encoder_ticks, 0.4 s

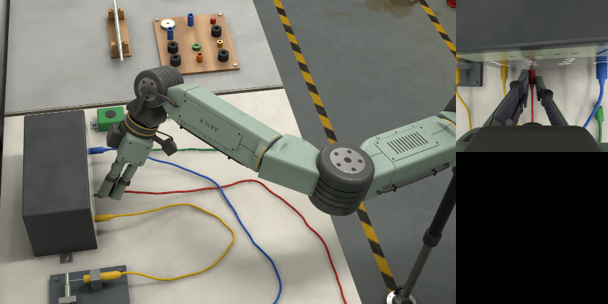R joints -31 98 88 75 108 83 135, 936 -29 842, 43 17 -89, 4 -98 -17, 13. Torso joints 560. Base. Camera 861 846 1876, -12 -67 -73, -99 14 3
1692,3161,3046,2904,3279,2990,3582,13,560,0,0,2048

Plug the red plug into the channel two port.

1708,3159,3049,2871,3280,2983,3598,0,560,0,0,2048
